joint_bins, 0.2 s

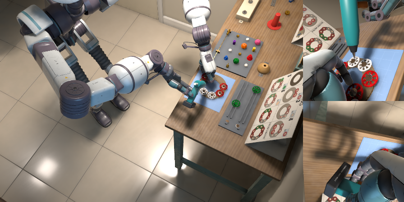R joints 131 16 -114 115 33 -62 -46, 737 142 170, 99 8 -12, -14 45 -88, 39, tips 25 50 154, 33 97 156, 6 121 155. L joints 78 74 -63 115 57 -46 26, 678 347 28, 3 0 -100, -93 36 -3, 21, tips 26 -29 134, 26 -85 136, 9 -56 79. Torso joints 391. Base. Camera 1204 -448 1476, -39 29 -88, 70 71 -8

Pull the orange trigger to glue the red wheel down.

130 132 127 127 129 132 124 52 128 128 128 128 128 128 128 128 128 131 127 121 127 123 132 132 13 128 128 128 128 128 128 128 128 128 128 128 128 128
